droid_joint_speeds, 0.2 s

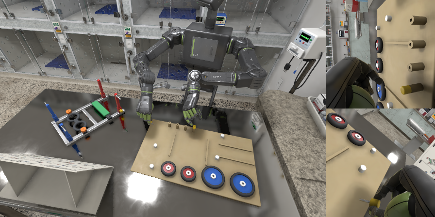R joints 69 27 -61 75 49 -62 26, 666 -122 77, 12 6 -99, 95 29 13, 3, tips 19 33 124, 19 57 126, 7 45 63, -10 43 56, -22 42 51. L joints 86 21 -94 98 31 -91 39, 580 104 96, 29 62 -72, -91 42 -1, 32, tips 15 -14 124, 15 -79 125, 7 -43 74, -10 -40 66, -22 -39 60. Torso joints 436. Base. Camera 1176 177 725, -67 -29 -69, -40 92 1

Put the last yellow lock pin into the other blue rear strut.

[-0.01, 0.00, 0.00, -0.01, 0.00, 0.01, 0.00, 1.00, 0.000, 0.000, 0.000, 0.000, 0.000, 0.000, 0.000, 0.000, 0.000, 0.000, 0.000, 0.000, 0.000, 0.000, 0.000, -0.07, -0.06, -0.17, -0.11, -0.05, 0.11, 0.11, 0.75, 0.002, -0.021, 0.001, 0.000, 0.025, 0.000, 0.000, 0.000, 0.000, 0.000, 0.000, 0.000, 0.000, 0.000, 0.000, 0.005, 0.000, 0.000, 0.00]
